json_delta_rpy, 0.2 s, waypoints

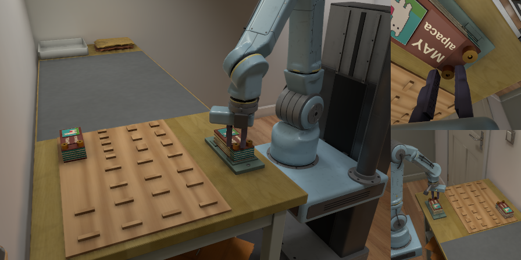R 337 125 846, 0 0 -100, -82 57 0, 22. Camera 714 749 1247, -34 -83 -45, -92 38 -1

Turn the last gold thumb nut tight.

{"arm": {"position": {"x": -1.5, "y": -7.8, "z": -0.1}, "rotation": {"roll": -0.4, "pitch": -0.2, "yaw": 45.0}}}
